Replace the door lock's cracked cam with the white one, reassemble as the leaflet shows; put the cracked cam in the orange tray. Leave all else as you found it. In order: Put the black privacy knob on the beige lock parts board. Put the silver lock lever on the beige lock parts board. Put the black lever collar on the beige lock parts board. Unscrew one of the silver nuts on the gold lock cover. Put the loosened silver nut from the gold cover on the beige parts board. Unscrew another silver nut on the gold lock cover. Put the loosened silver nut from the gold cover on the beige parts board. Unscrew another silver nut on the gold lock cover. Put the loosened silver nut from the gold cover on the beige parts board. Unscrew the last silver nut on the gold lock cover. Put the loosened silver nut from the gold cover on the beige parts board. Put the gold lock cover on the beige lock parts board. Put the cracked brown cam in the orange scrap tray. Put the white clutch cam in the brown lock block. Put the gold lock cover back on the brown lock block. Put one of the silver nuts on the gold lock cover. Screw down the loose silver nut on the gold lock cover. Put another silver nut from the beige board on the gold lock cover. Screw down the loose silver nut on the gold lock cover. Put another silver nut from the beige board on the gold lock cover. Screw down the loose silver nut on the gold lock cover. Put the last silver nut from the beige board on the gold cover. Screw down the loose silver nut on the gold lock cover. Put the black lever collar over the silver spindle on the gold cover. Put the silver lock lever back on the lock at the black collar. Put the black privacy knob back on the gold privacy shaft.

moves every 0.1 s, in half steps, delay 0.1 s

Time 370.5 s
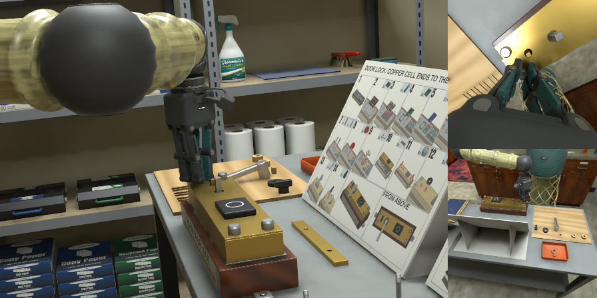C512 R482567530501600500424501435013e468507411

R500498500500550500500
R500498500500516500500
hold
hold
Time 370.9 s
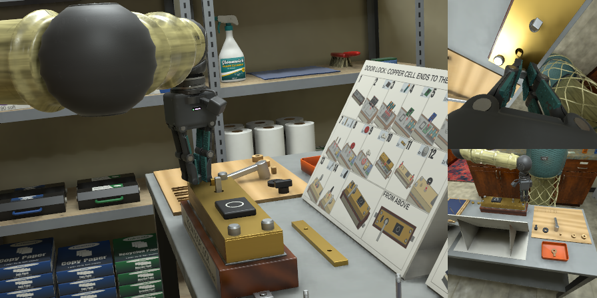C512 R482567530501600500411501453013e468507410

R500498500500498500514
R500498500500490500506
R500498500500454500500e500498500
R498500500500418500500e500500500
R498500502500402500500e500500500
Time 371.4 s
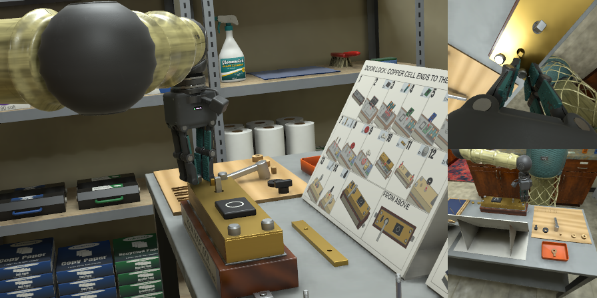C512 R482567530501600500425501434020e468507410

R500500502500398500500e500498502
R500500502500398500500e500496500
R498504500500398500500e500500500
R500500500500398500500e500498500
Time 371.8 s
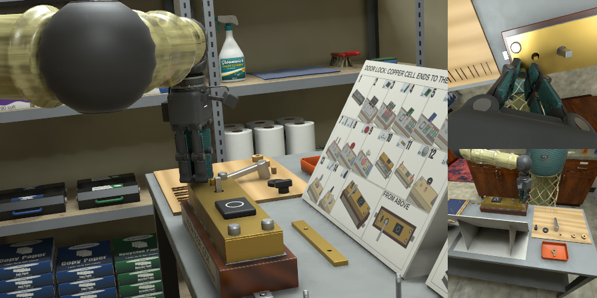C512 R482567530500600500491500400020e468506411

R500498500500398500500e500498500
R500496502500400498500e500496500
R498502500500398500500e500500500
R498500500500398500500e500498500
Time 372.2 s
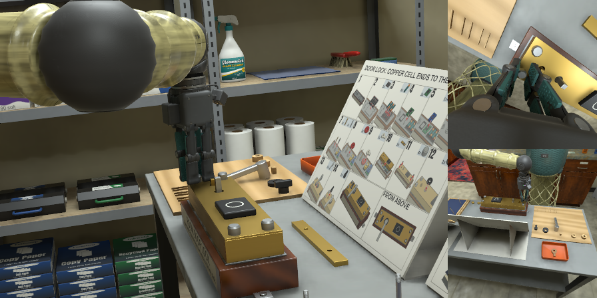C512 R482567530501600500562499422020e468506411

R498500500500400500500e500500500
R500496502500400500500e500496500
R500500502500398500500e500498500
R498502502500398500500e500498498
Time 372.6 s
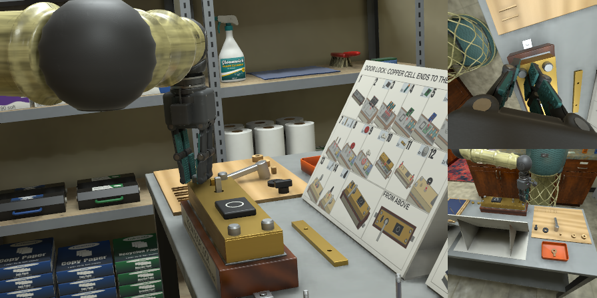C512 R482567530501600500600499496020e468505411

R498502500500400500500e500500498
R500498500500398500500e500496498
R500500500500398500500e500500498
R500498502500400500500e500498498
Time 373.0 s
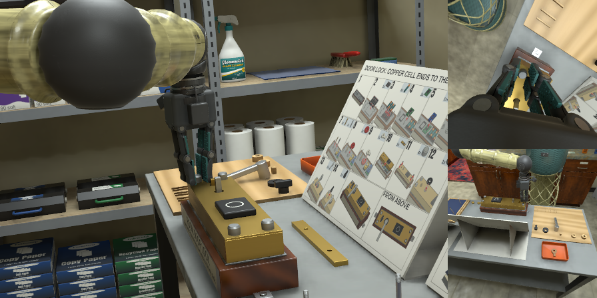C512 R481567530501600500581500559020e468505411

R500500500500400500500e500500498
R500498500502398500500e500496498
R498500500500398500500e500500498
R500496500500398500500e500498500
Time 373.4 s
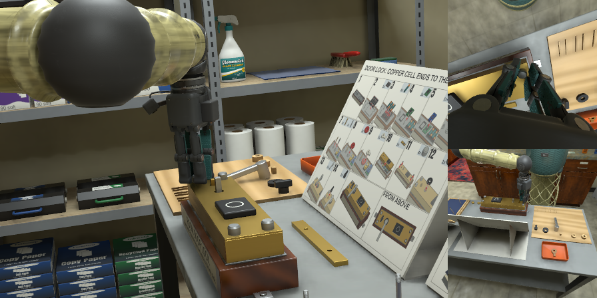C512 R481567530501600500519500598020e468505411

R500498502500398500500e500496500
R498504500500398500500e500502500
R500498500500398500500e500496500
R498500500500400500500e500500500
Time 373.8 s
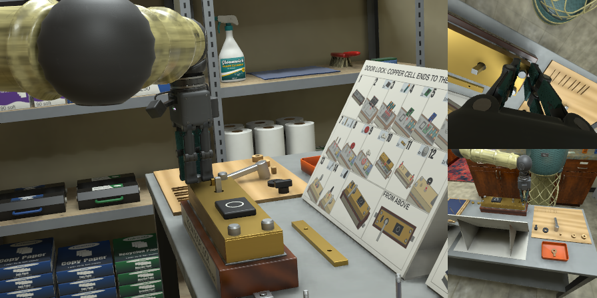C512 R481567530501600500445500584020e468505411

R500498502500418500500
R498502500500458500500
R502498500500488500481
hold
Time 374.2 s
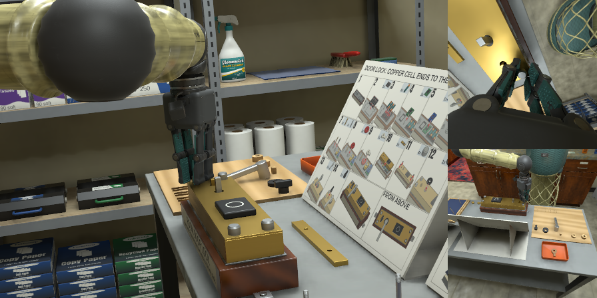C512 R481567530501600500413501549015e469503411

hold
hold
R500500500500520500500e500508498
R500500500500560500500
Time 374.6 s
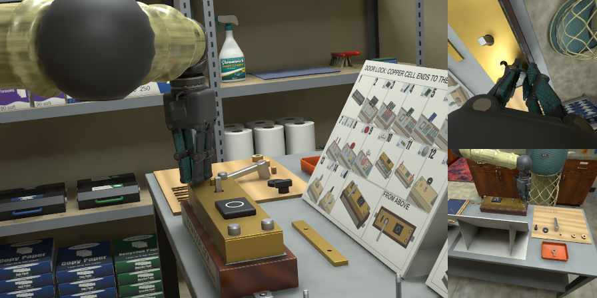C512 R481567530500600500416500554014e469504411

R500500500500590500500e500506500
R500500500500602498500e500504500
R500500500500604498500e500504500
R500500500500604500500e502500500
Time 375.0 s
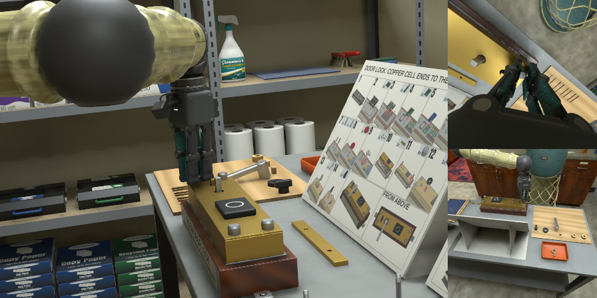C512 R481567530501600500463500593014e468505410

R500500500498602500500e500500502
R500500500498602500500e502504502
R500500500500602500500
R500500500500602500500e500498500
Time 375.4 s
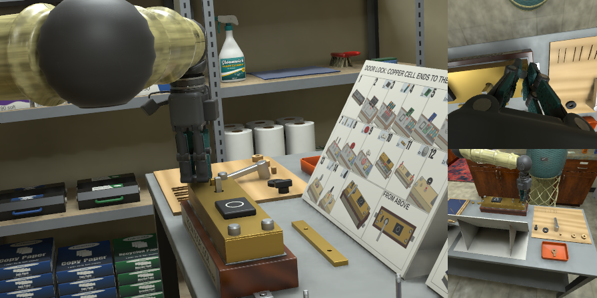C512 R481567530501600501546499589014e468505410

R500500500498602500500e500504502
R500498500498602500500e502502502
R500498500498602500500e500502502
R500498500500602500500e502500500
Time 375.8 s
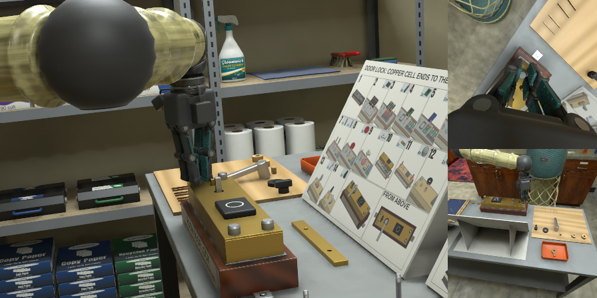C512 R482567530501600500591499541014e469505411

R500498500500602500500
R500498500500602500500e500498500
R500498500498602502500e502506500
R500498500498602502500e500504500
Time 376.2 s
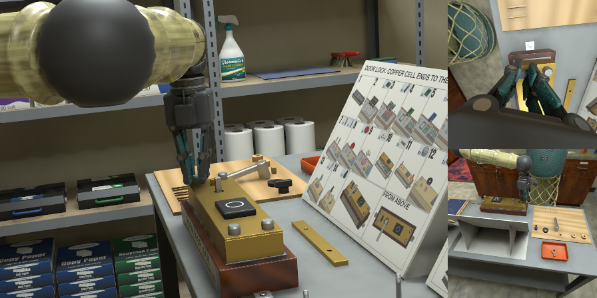C512 R482567530501600500594499466014e468506411

R500498500500600500500e500500498
R500498500500602500500e500500498
R500498500500602500500e500500500
R500498500500602500500e500502500
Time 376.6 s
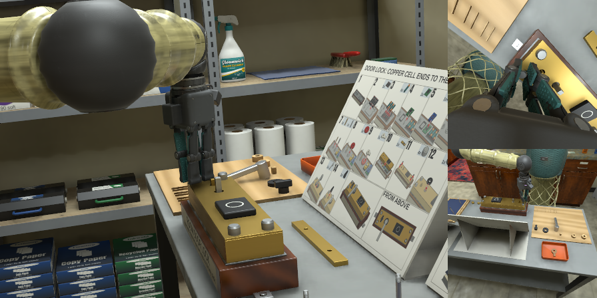C512 R482567530501600500544500410014e468506411

R500498500500602500500e500504500
R498498500500602500500
R500498500500602500500
R500498500500602502500
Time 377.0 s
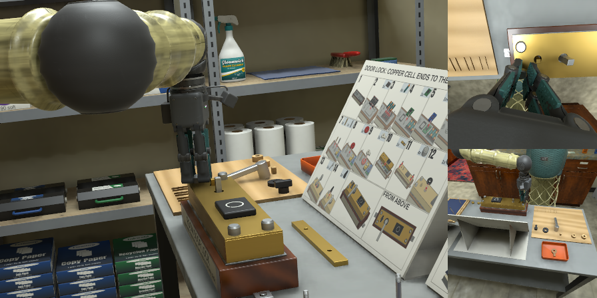C512 R482567530501600500470500405014e469505411

R500498500500602502500
R500498500500598500500
R500498500500568500500
R500498500500528500500
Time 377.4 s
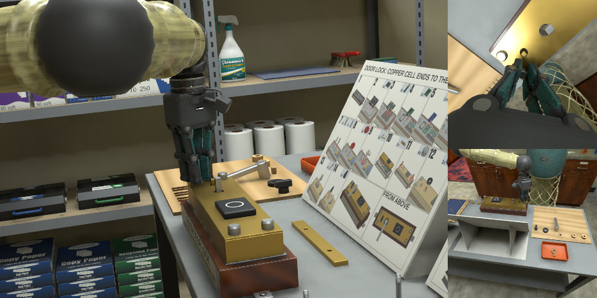C512 R482567530501600500413501451014e468501411

hold
hold
R500498500500498500515
R500498500500490500505
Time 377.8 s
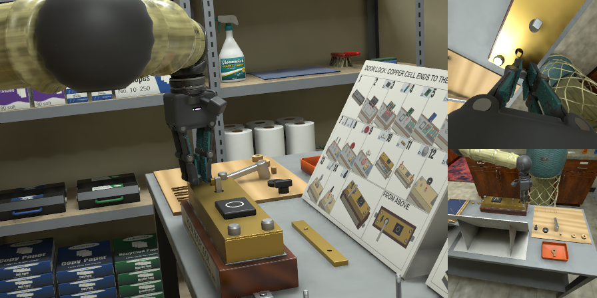C512 R482567530501600500412501453014e468501411

R500498500500454500500
R498500500500418500500
R498500502500402500500
R498498502500398500500e502556498
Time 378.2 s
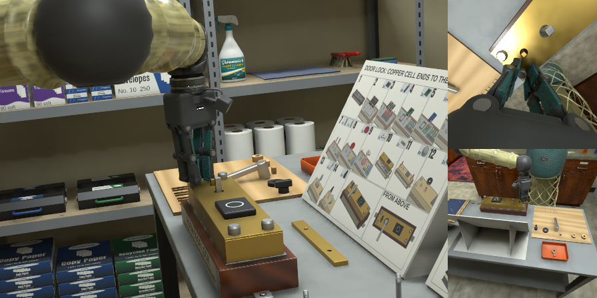C512 R481567530501600500438500422019e468498411

R500498502500398500500e502560498
R502504498500398500500e500524498
R500500500500398498500e500500500
R496500503500400500500
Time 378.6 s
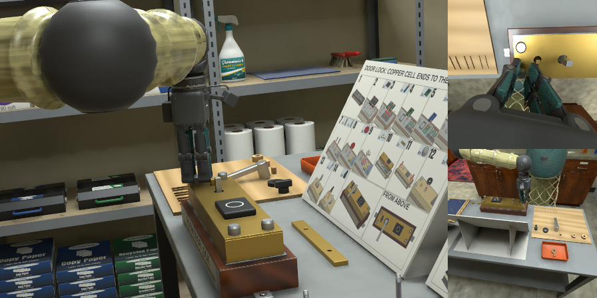C512 R482567530501600500510500401019e468506410

R500500502500400500500e502498502
R500500500500398500500e500502500
R498500500500398500500e500502500
R498500500500398500500
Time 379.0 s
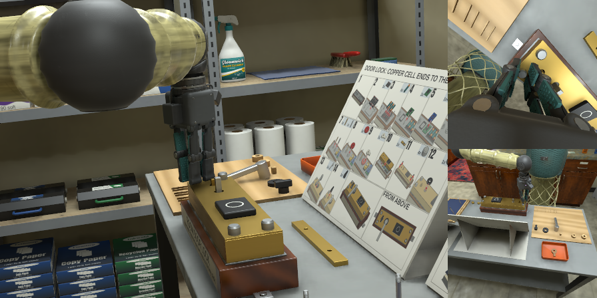C512 R482567530500600500576500435019e469506411

R500500502500400500500e500498500
R500500500500400500500
R500498500500398500500e502502498
R500496500502398500500
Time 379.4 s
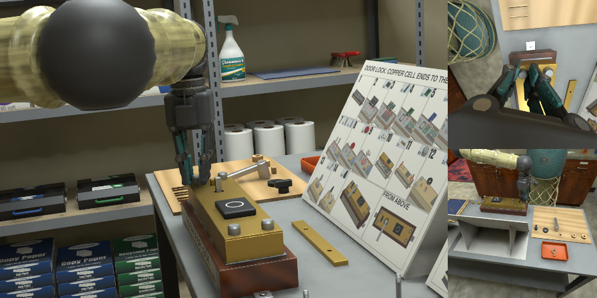C512 R482567530500600500600500505019e469505411

R498502502500398500500e500500500
R500502500500398498500
R500498500500398500500e502502500
R500496500500398500500
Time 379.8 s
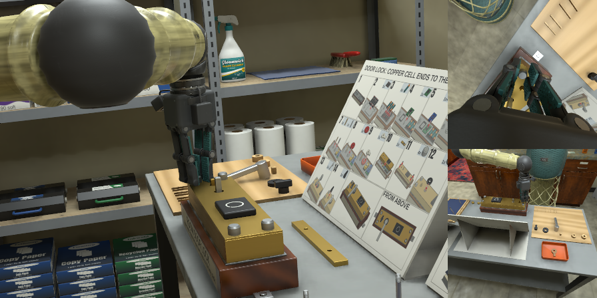C512 R482567530501600500561500579019e469505411

R498502502500400500500e500502500
R498502502500400500500
R500498500500398500500e502502498
R500496500502398500500
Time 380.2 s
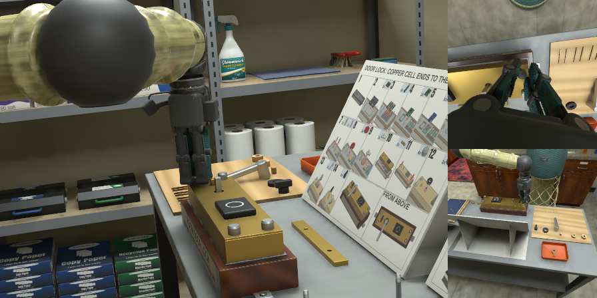C512 R482567530501600500500500600019e469504411

R498502500500398500500e500502498
R500502500500398500500
R502500502500398500500e500500500
R500498500500418500500
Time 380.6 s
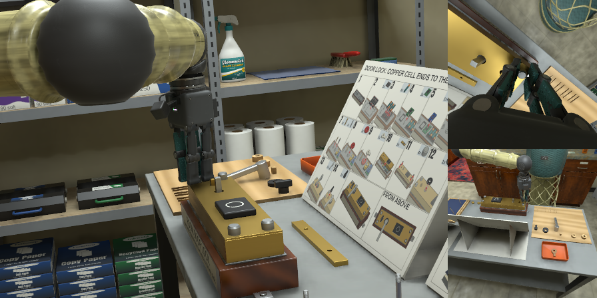C512 R482567530501600500424500565019e469504411

R498498500500458500500
R500496500500488500481
hold
hold
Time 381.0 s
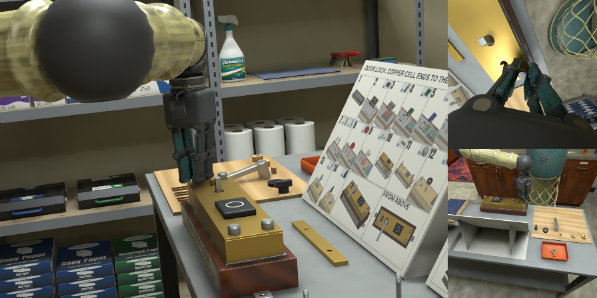C512 R481567530501600500413500549014e468504411

R500500500
R500500500500520500500e502506500
R500500500500560500500e500506498
R500500500500590500500e500502498
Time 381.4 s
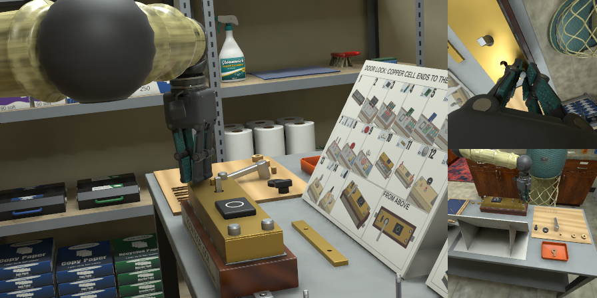C512 R482567530500600500419500559013e469504411

R500500500500602500500e500504500
R500500500500602500500e500502500
R500500500500602500500e500502500
R500500500500602500500e500502500
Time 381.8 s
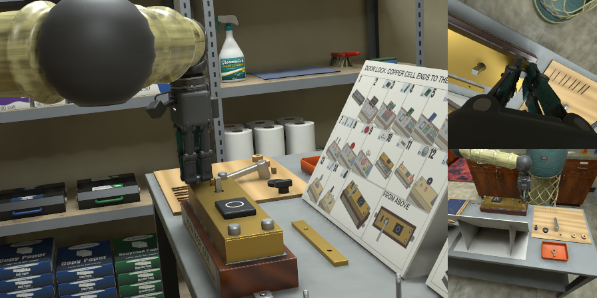C512 R482567530501600500481500598013e468505410

R500500500498602500500e500502500
R500500500498602500500
R500500500500602500500e500500500
R500500500500602500500e500508498
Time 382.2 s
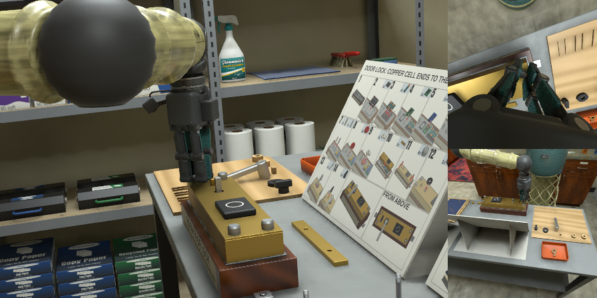C512 R482567530501600500562499578013e468505410

R500500500500602500500e500506500
R500500500500602500500e502500500
R500500500500602500500e500500500
R500500500500602500500e500502500
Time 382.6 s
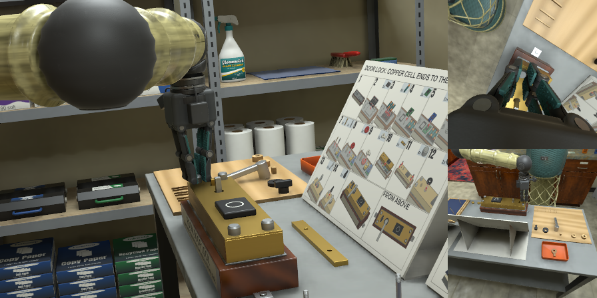C512 R482567530501600500599499513013e468505410

R500500500500602500500
R500500500500602500500e500502500
R500500500500602502500e500506500
R500500500500602502500e500504500
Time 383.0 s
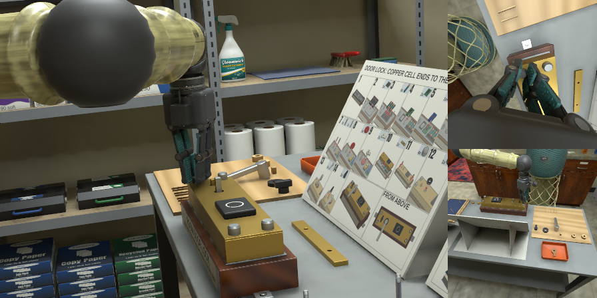C512 R482567530501600500586499449013e468506410

R500500500500602500500e500500500
R500500500498602500500e500504500
R500500500498600500500
R500500500500602500500e500500500
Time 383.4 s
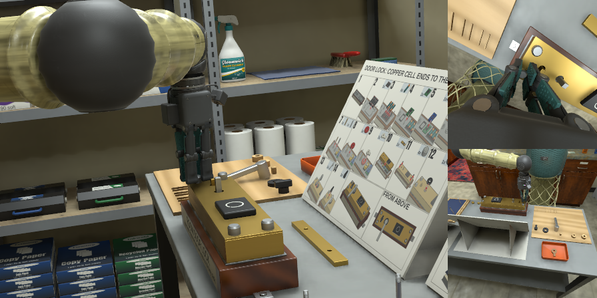C512 R482567530501600500518500402013e469506411

R500500500500602500500e500506498
R500500500500602500500e498506502
R500500500500602500500e500502500
R500500500500602500500e500500500
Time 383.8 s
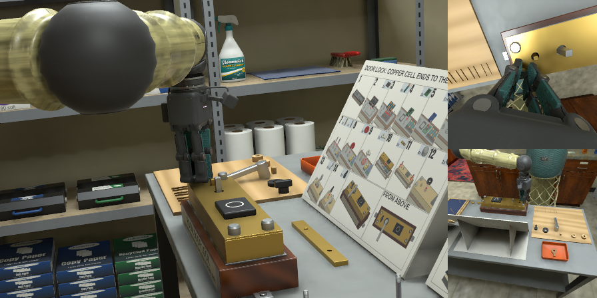C512 R482567530501600500452501412013e468507411

R500500500500598500500
R500500500500568500500
R500500500500528500500
hold
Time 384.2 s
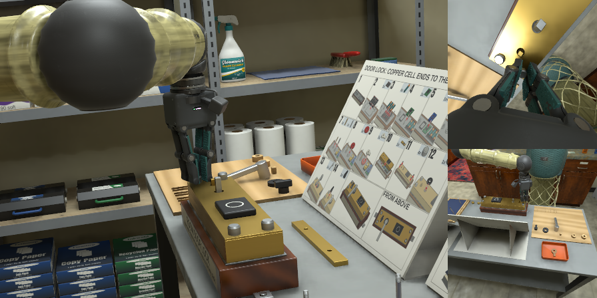C512 R482567530501600500412501453013e468505411

hold
R500500500500498500515
R500500500500488500506
R500498500500454500500
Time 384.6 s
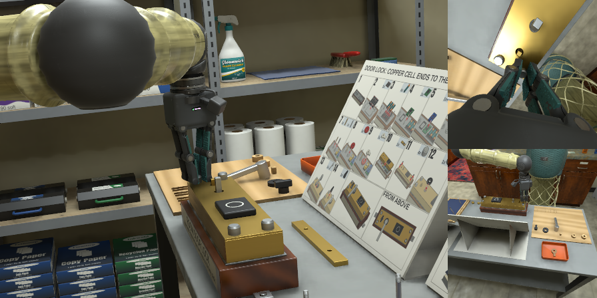C512 R482567530501600500416501447020e468505410

R498498500500420500500
R498498502500402500500
R498500502500398500500e502524502
R500500502500398500500e500532502
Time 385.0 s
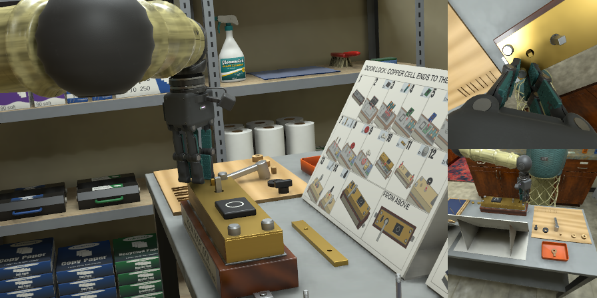C512 R481567530501600500472500404019e469505411

R500502498500400500500e500512500
R500500500500398500500e500498500
R498500502500398500500e500500500
R500500502500398500500e500498500
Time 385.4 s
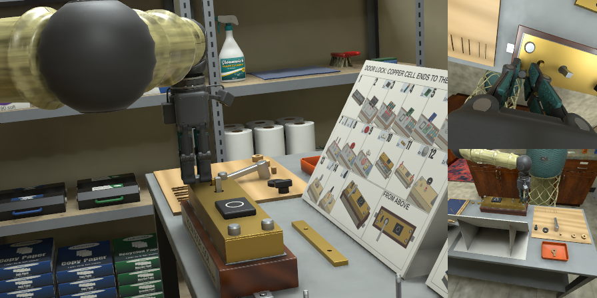C512 R481567530500600500537500407019e468506411

R500500500500398500500e500498500
R498500500500398498500e500498500
R498502500500398500500e500500500
R500498500500400500500e500498500
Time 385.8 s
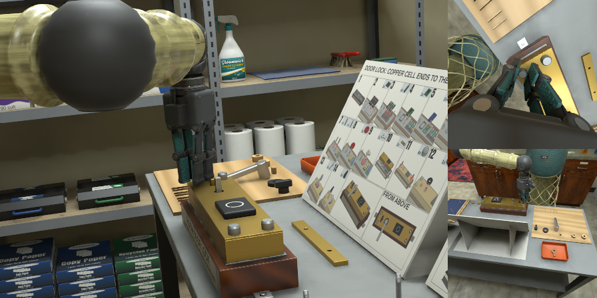C512 R481567530501600500591499459019e468506411

R500500500500400500500e500498500
R498500500500398500500e500498500
R500498502500398500500e500496500
R500500502500400500500e500498500
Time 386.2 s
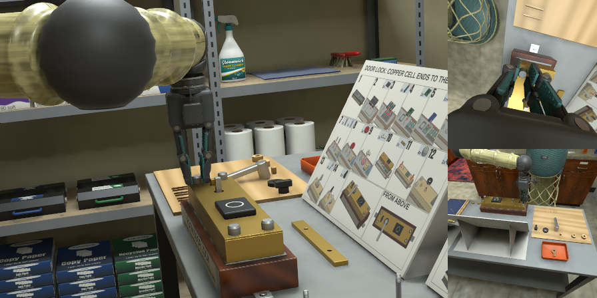C512 R481567530500600500594500534019e469505411

R500500502502400500500e500498498
R498502500500398500500e500502498
R500498498500398498500e500500500
R500496502500398500500e500494500
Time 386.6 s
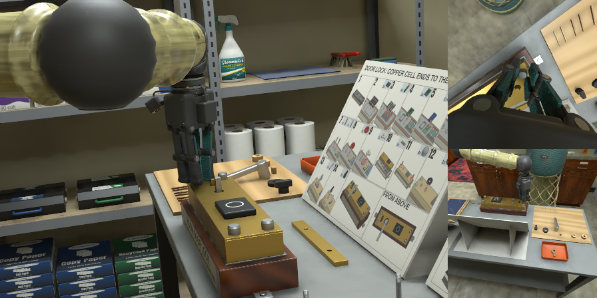C512 R482567530501600500545499589019e469504411

R498502500500400500500e500502500
R500496502502400500500e500496498
R498504500500398500500e500504498
R502494500500398500500
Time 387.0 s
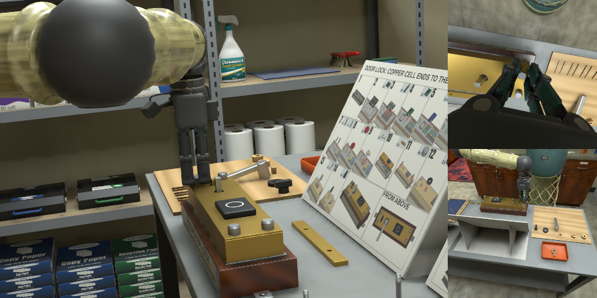C512 R482567530501600500462500593019e469505411

R500498500500398500500e500496500
R498500502500398500500e500502500
R500502500500418500500
R500500500500458500500
